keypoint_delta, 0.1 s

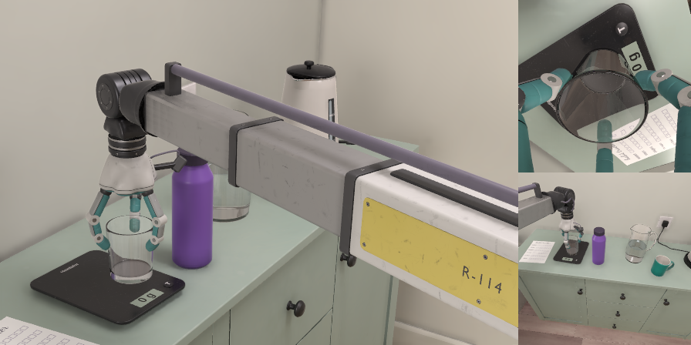R -191 620 1271, 1 100 0, -2 0 -100, 70, tips 0 -45 146, 36 21 146, -37 21 146. Camera 730, 1 37 93, 100 -3 0

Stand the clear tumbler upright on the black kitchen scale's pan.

R460500511498500485499500514t500521496i475486491m526485491
